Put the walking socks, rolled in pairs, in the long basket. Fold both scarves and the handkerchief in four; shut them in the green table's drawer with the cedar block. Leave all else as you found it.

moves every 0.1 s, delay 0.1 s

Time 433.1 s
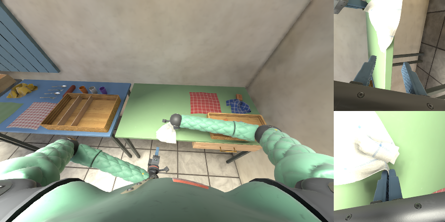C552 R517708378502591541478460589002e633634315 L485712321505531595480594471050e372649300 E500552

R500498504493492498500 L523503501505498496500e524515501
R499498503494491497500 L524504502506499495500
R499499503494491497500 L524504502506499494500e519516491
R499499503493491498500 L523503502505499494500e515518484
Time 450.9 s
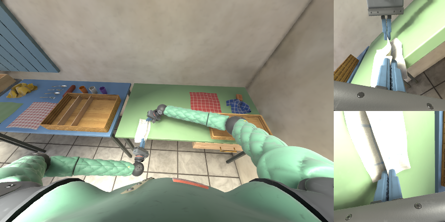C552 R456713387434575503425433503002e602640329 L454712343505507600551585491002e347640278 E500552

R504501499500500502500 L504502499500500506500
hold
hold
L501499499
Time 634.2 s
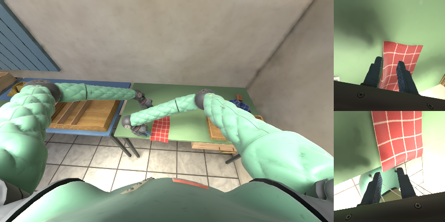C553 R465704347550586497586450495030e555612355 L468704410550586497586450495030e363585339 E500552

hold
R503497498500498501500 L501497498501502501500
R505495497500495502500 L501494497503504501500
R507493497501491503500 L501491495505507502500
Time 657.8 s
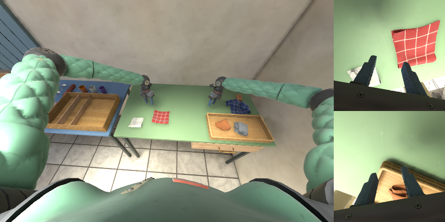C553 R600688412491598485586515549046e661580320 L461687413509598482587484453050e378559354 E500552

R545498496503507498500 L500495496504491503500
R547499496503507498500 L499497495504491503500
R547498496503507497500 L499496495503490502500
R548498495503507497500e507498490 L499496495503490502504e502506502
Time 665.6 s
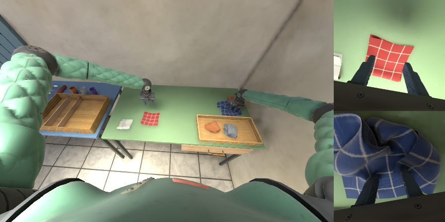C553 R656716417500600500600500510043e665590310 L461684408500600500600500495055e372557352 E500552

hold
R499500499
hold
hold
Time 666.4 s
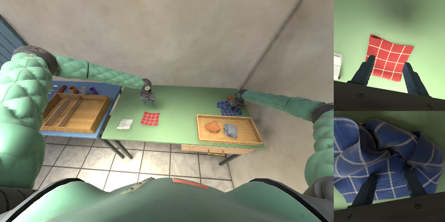C553 R657717418501600500600499510058e665591311 L462684408500600500600500495055e373557352 E500552

R504500498500500501508
R504500499
R504501499500500500509
R505500499
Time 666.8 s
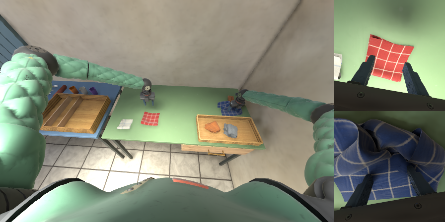C553 R658716418500600500600500510074e665591310 L462684408500600500600500495055e373557352 E500552

R505500498500500500508
R504500499
R504500499500500500508
R504500499
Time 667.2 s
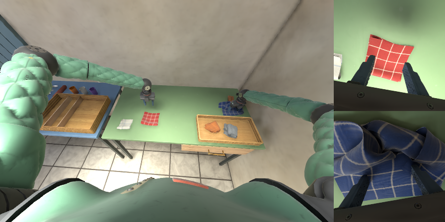C553 R660716418501600501600499510090e665591310 L462684408500600500600500495055e373557352 E500552

R504500499500499500508
R504500499
R504500499500500500508
R505500499
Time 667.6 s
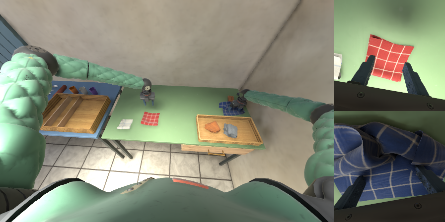C553 R662716418501600501599499510104e665591310 L462684408500600500600500495055e373557352 E500552

R504499499
hold
hold
hold
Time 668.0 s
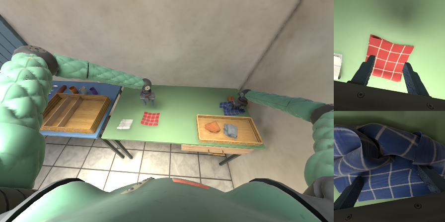C553 R664716418501600500599499510105e665591310 L462684408500600500600500495055e372557352 E500552

R500499499
R500497499
R500494499
R500489499
R500486498
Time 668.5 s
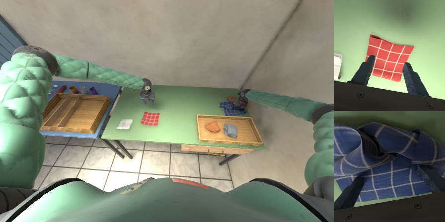C553 R664715418500600500599500510105e665590309 L462684408500600500600500495055e372557352 E500552

R500484498499500501500
R500483498499499501490
R500483496500497500500
R501484492500496500477
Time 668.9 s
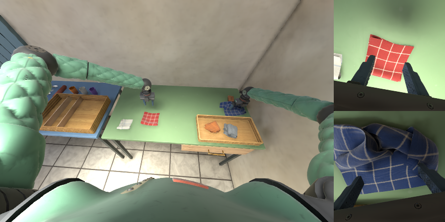C553 R664709417500600500599500512095e668588307 L461684408500600500600500495055e372557352 E500552

R502486490500495500500
R501490489500494500481
R501494489500494500500
R502497490500494500491
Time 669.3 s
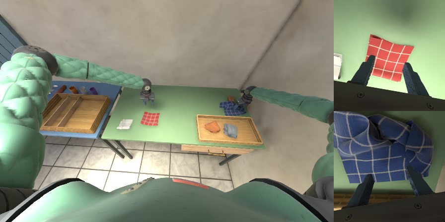C553 R665705413500600500598500520063e671585303 L461684408500600500600500495055e372557352 E500552

R501498492500495500500
R500498493500497500500e495502507
hold
hold
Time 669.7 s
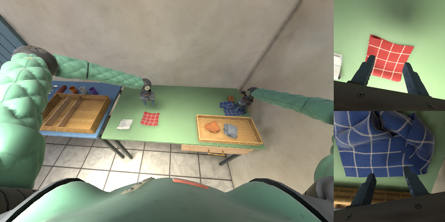C553 R666705411499600500597501525054e673583301 L461684408500600500600500495055e372557352 E500552

hold
R503498497
R506498495
R509499494500501499500
R510499494
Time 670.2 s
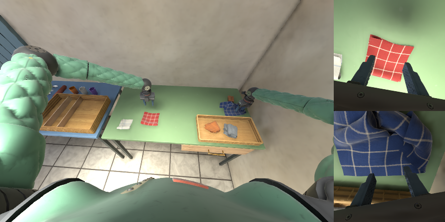C553 R667705410499600499597501525054e673583300 L461684408500600500600500495055e372557352 E500552

R511500493501502500500
R510501493501502500497
R508503495500502500500
R505504496500502500500
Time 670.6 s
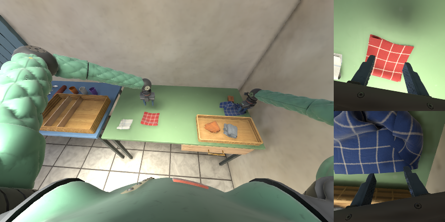C553 R672707408500600500597500522052e674584298 L461684408500600500600500495055e372557352 E500552

R502506497500502499500
R500507498500502499500
R499509499
R499511499500501500500
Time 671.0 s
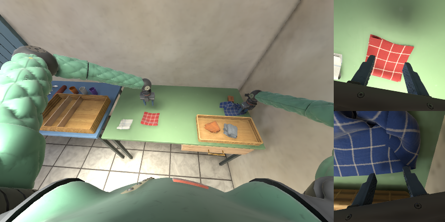C553 R674710407500600500598500519051e673586299 L461684408500600500600500495055e372557352 E500552

R498510500
R499508500
R500505499
R499503499
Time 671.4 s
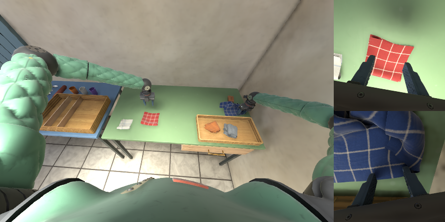C553 R674715407500600500598500519051e671589300 L461684408500600500600500495055e372557352 E500552

R498500500
hold
hold
hold
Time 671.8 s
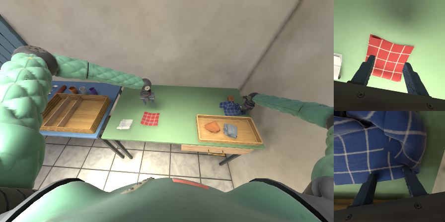C553 R674716408500600500598500519051e671589301 L461684408500600500600500495055e372557352 E500552

R500498499
R500500499
R499501499
R499501499
hold
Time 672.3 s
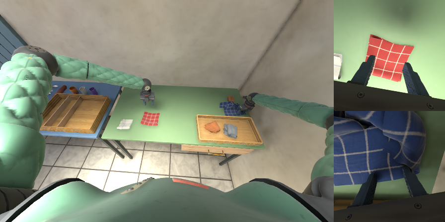C553 R674717408500600500598500519051e671590301 L461684409500600500600500495055e372557352 E500552

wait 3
R499500498
hold
hold
R499500499500500500493
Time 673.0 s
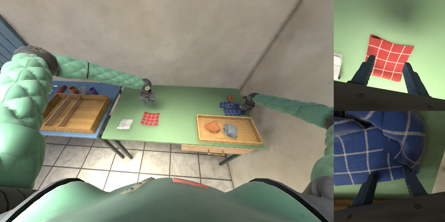C553 R674717408500600500598500519051e671590301 L462684409500600500600500495055e372557352 E500552

hold
hold
R499500498
R499500498500500500492
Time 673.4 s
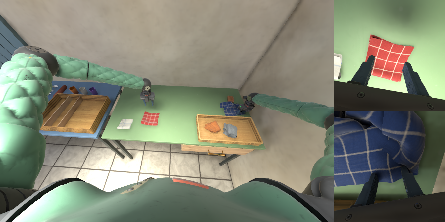C553 R674717408500600500598500519044e671590301 L462684409500600500600500495055e372557352 E500552

hold
hold
R499501498
R499501498500500500493
R499500498
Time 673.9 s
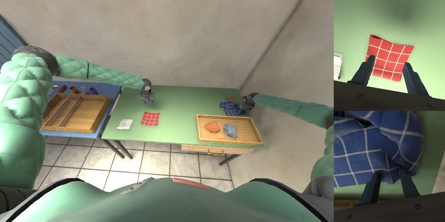C553 R674717408500600500598500519030e671590301 L462684409500600500600500495055e372557352 E500552

hold
hold
R499501498500500499492
hold
R499500498
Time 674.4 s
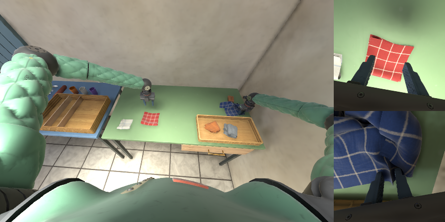C553 R674717408500600500598500519022e671590301 L462684409500600500600500495055e372557352 E500552

hold
R499500498500500500493
R499501498
hold
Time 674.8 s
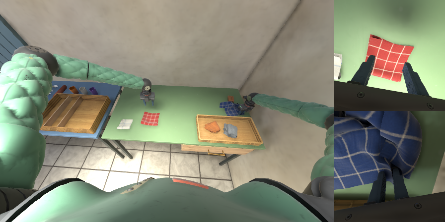C553 R674717408500600500598500519015e671590301 L462684409500600500600500495055e372557352 E500552

R499500498
R499500498500500500492
R499500498500500500492
R499501498
R499501498500500500495
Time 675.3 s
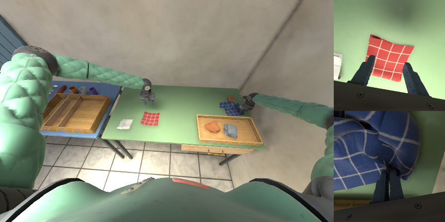C553 R674717408500600500598500519005e671590301 L462684409500600500600500495055e372557352 E500552

R499500498
hold
hold
R499501498
hold
hold
R499500498
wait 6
R499499498
R499498498
hold
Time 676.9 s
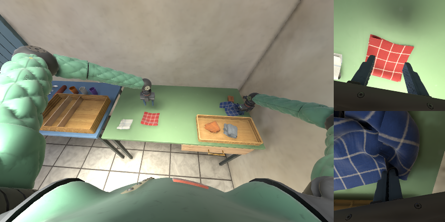C553 R674717408500600500598500519002e671590301 L461684409500600500600500495055e372557352 E500552

R499496499
R499494499
R499493499
R499491499
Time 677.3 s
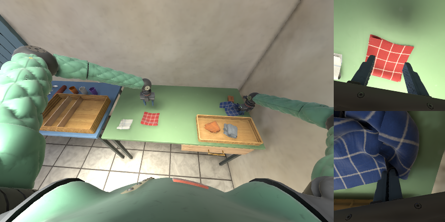C553 R674716408500600500598500519002e671589300 L461684408500600500600500495055e372557352 E500552

R499490499
R499488499
R499488498
R500487498
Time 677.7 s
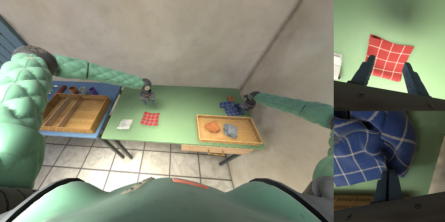C553 R674712408500600500598500519002e673587299 L461684408500600500600500495055e372557352 E500552

R499491498
hold
hold
hold
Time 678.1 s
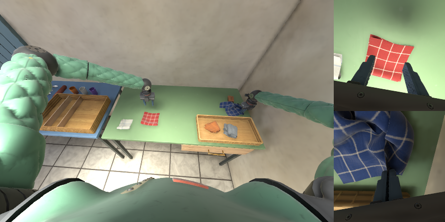C553 R674710408500600500598500519002e673586298 L461684408500600500600500495055e372557352 E500552

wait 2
R499492501
R498484502
R496476504500501499500
R494470506500502499500
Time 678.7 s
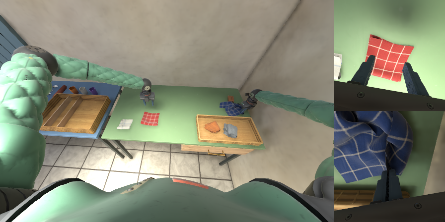C553 R673707408500600500598500519002e674585298 L461684408500600500600500495055e372557352 E500552

R493465508500502500500e497491510
R492462508500502500500e497489511
R490461509500502500500
R489461509500503500500
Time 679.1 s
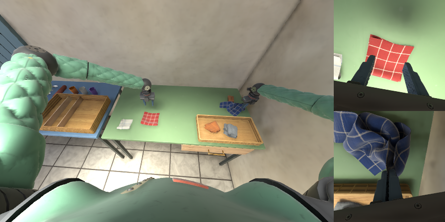C553 R670692412501600500599499516002e676578297 L461684408500600500600500495055e372557352 E500552

R487462508499503500500
R486462508499503500500
R484463508500503500500
R483464508500503500500e494492514
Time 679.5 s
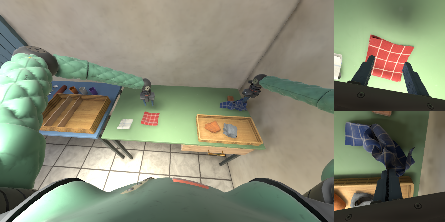C553 R665676416501600500599499511002e677573298 L461684408500600500600500495055e372557352 E500552

R482465508500502500500e493492515
R481464509500502500500e492493516
R479465508500503500500
R477467508500503500500
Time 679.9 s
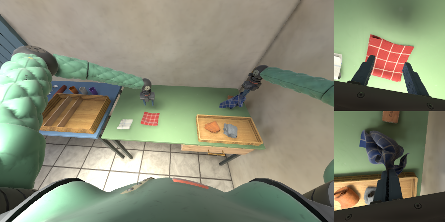C553 R658662420501600500600499508002e677568299 L461684408500600500600500495055e372557352 E500552

R475466508500502500500
R474467508500502500500
R473470508500502500500
R471473507500502500500e488494521
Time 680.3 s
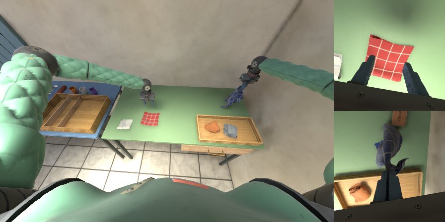C553 R649650424501600500600499504002e676566302 L461684408500600500600500495055e372557352 E500552

R470477506500502500500
R469478507500503500500
R469481507
R467482507500502500500
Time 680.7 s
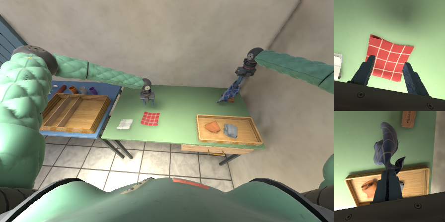C553 R635639428501600500600499500002e673562308 L461684408500600500600500495055e372557352 E500552

R465483506500502500500
R464484506500502500500
R463486506500502500500e481497526
R461486506500502500500
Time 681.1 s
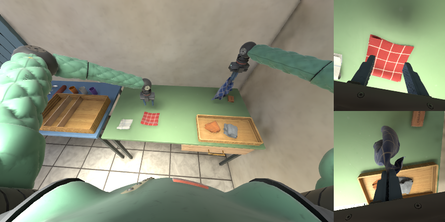C553 R620633431501600499600499498002e668560314 L462684408500600500600500495055e372557351 E500552

R463489505500502500500
R467492504
R473494503501501501500
R481496502
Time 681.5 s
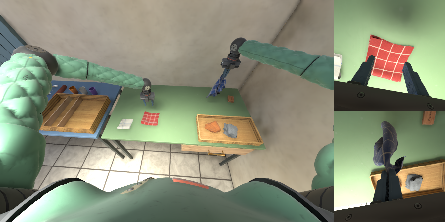C553 R606629433501600499600499496002e664560320 L462684408500600500600500495055e373557351 E500552

R489497500500501500500
hold
hold
hold
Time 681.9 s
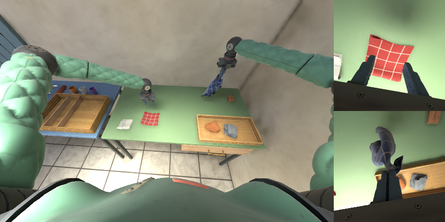C553 R602629434500600500600499494002e663560322 L462684408500600500600500495055e373557351 E500552

hold
hold
hold
hold
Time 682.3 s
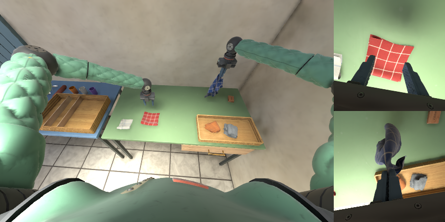C553 R602629434500600500600500494002e663560322 L462684408500600500600500495055e372557351 E500552

hold
hold
hold
hold
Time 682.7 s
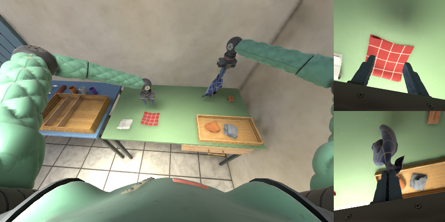C553 R602629434500600500600500494002e663560322 L462684408500600500600500495055e372557351 E500552

hold
hold
hold
hold
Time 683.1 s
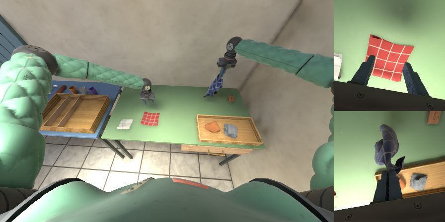C553 R602629434500600500600500494002e663560322 L462684408500600500600500495055e373557351 E500552

hold
hold
hold
hold
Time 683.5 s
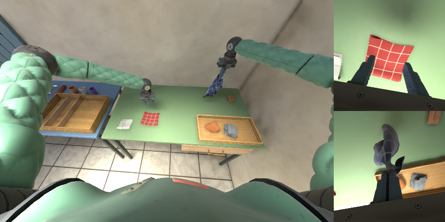C553 R602629434500600500600500494002e663560322 L462684408500600500600500495055e373557351 E500552

hold
hold
hold
hold
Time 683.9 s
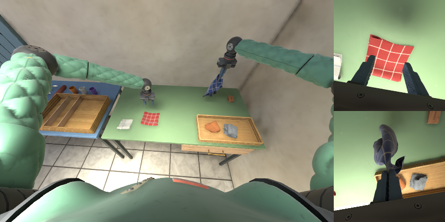C553 R602629434500600500600500494002e663560322 L462684408500600500600500495055e373557351 E500552

hold
hold
hold
hold
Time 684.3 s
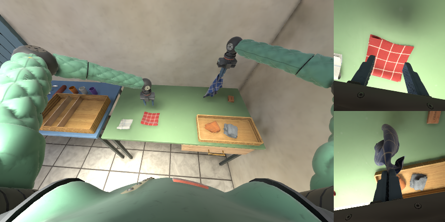C553 R602629434500600500600500494002e663560322 L462684408500600500600500495055e373557351 E500552

hold
hold
hold
hold
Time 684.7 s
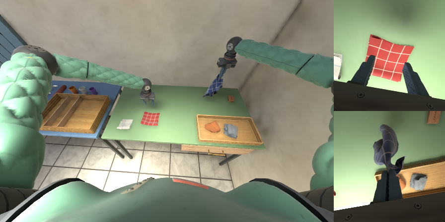C553 R602629434500600500600500494002e663560322 L462684408500600500600500495055e373557351 E500552

hold
hold
hold
hold
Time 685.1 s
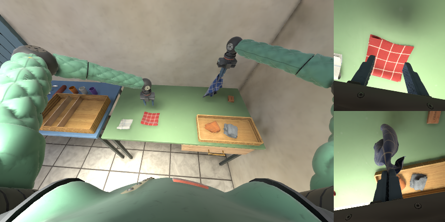C553 R602629434500600500600500494002e663560322 L462684408500600500600500495055e373557351 E500552

hold
hold
hold
hold
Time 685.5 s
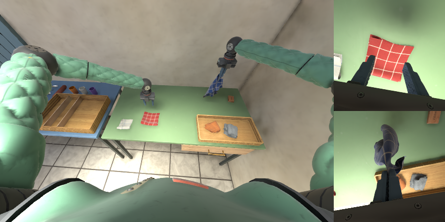C553 R602629434500600500600500494002e663560322 L462684408500600500600500495055e373557351 E500552

hold
hold
hold
hold
